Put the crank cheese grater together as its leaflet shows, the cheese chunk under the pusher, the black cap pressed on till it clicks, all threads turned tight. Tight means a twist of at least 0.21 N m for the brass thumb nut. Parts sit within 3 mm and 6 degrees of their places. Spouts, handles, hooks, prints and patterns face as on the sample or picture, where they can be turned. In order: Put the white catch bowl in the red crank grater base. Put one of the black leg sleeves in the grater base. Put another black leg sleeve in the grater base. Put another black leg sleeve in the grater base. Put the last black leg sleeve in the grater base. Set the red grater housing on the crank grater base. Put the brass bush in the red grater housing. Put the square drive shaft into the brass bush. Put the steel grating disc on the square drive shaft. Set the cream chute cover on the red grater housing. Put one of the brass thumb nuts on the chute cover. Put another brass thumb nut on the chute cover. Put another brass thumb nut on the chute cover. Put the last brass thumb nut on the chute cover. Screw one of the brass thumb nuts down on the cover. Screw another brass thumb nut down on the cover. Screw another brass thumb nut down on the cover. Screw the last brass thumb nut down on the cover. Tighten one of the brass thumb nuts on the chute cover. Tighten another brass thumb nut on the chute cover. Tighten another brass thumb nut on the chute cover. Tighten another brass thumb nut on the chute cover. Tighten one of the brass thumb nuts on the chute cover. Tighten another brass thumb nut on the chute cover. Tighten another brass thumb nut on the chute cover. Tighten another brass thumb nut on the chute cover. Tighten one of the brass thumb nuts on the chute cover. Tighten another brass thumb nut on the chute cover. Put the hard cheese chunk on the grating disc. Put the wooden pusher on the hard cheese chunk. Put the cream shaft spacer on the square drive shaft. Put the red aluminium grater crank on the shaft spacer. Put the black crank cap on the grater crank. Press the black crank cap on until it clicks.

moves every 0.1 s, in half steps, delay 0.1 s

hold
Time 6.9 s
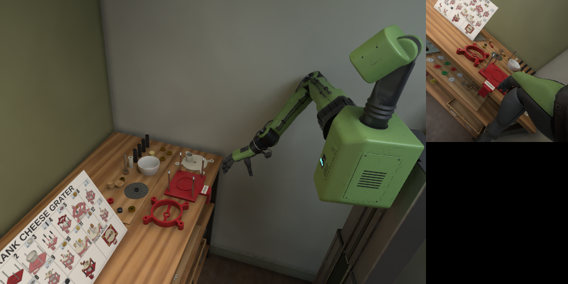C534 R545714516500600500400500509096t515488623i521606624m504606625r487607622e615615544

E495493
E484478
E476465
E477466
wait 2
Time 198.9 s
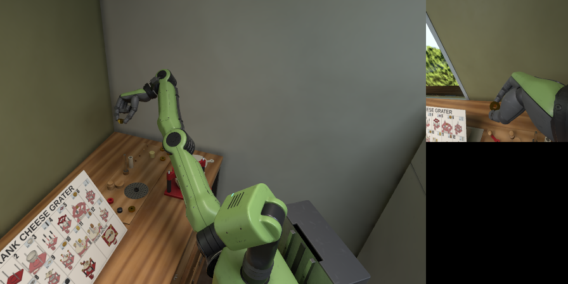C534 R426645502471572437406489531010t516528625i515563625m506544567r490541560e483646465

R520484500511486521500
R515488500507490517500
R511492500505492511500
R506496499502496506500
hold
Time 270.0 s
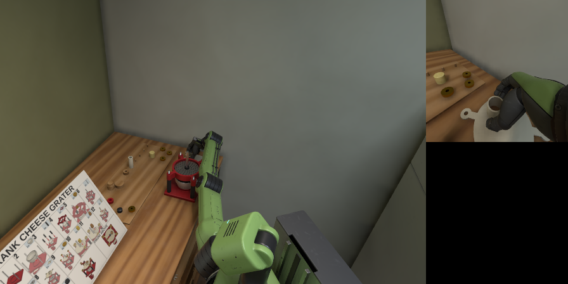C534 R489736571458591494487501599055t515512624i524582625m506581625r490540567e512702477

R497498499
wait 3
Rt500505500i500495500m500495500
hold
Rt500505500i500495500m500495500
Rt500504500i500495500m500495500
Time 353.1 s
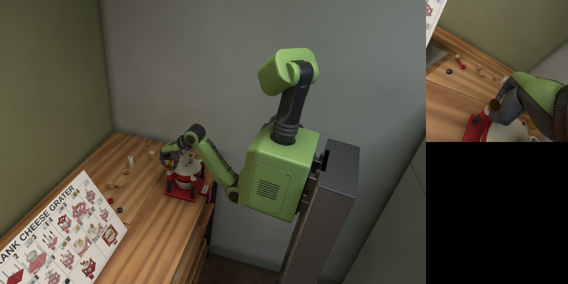C534 R469705507498600501411498546014t515527624i515567625m507544566r490542559e543705478

R502508501
R500508500
R500508500
R500506500
hold
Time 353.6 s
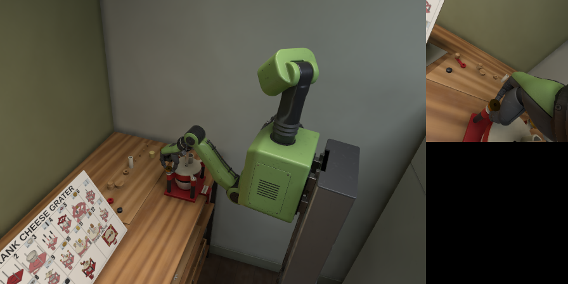C534 R469707507499600500412499547014t515527624i515567625m507544566r490542559e544706478

hold
R500500500
hold
hold
R500500500498502499500
R502500501497506501500
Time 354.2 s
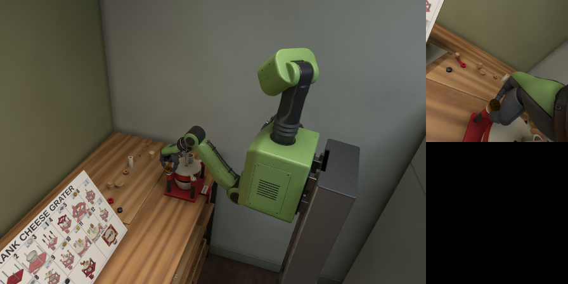C534 R470707507499600500412499547014t515527624i515567625m507544566r490542559e544706478

R502502501497508503500
R501504498495508502500
R501508498
R500510500
hold
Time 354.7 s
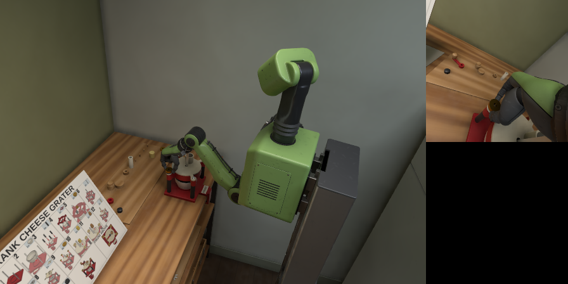C534 R470709507498600497414500552014t515527624i515568625m507544566r490542559e545706478

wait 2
Rt501502500i500497500
Rt500499500i500499500
Rt500498500i500501500
Rt500497500i500503500
Rt500496500i500504500
Rt500493500i500506500m500500502r500499502
Ri500504500m500499505r500499504
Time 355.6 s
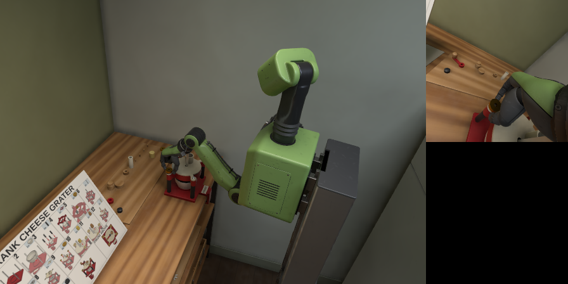C534 R470709507498600497414500552021t515522624i515573625m507544566r490541559e545706478

Rm500500506r500499505
Ri500501500m499500505r500500504
Rm499500503r500500503
R500496500m500500502
R500486500
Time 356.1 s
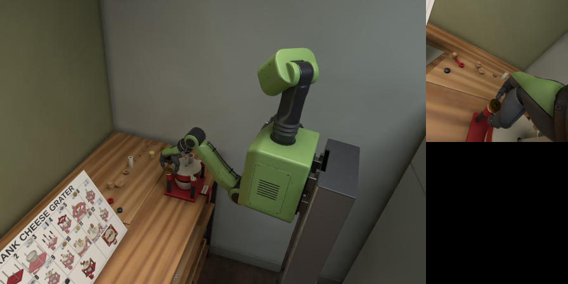C534 R470709507498600497414500552026t515518624i515575625m506544573r490540565e545706478

R500476500m500500501
R500470500
R500468500
R500470500
R500478500
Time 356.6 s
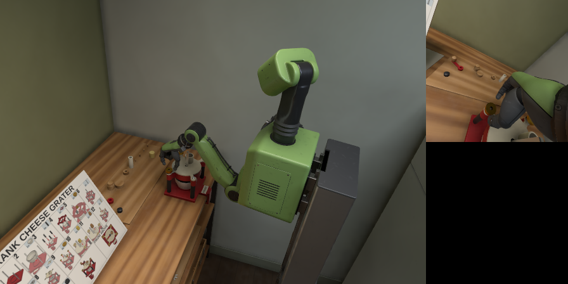C534 R470701507498600497414500552026t515518624i515575625m506544574r490540566e541704480

R500490500
hold
hold
R491504516500506500500t500498500i500502500
R481510533498512499500
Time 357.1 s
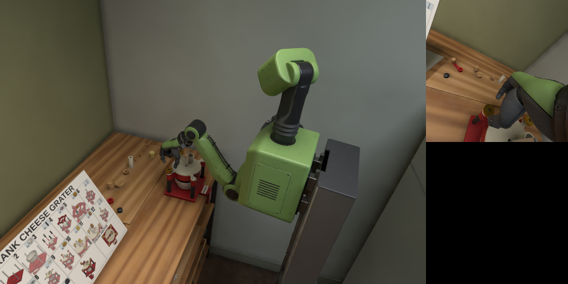C534 R470700508498600497415500552026t515518624i515575625m506544574r490540566e540704480

R471516551496520500500
R466520566496526500500
R463524584497530503500
R464526596497534503500
R470528603496536505500
